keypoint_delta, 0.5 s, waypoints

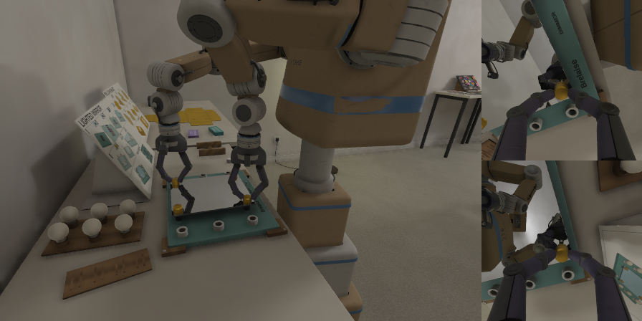R -203 361 698, 0 100 0, -100 0 6, 16, tips 0 -16 145, 0 17 146. L 23 361 603, 0 100 0, 99 0 -13, 18, tips 0 17 146, 0 -18 146. Base. Camera 425, 0 39 92, 100 -1 0

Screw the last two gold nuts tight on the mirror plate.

R500502501512499500489499501t500494500i500506500 L500501500511500498488500501t500506500i500495501 B500500500
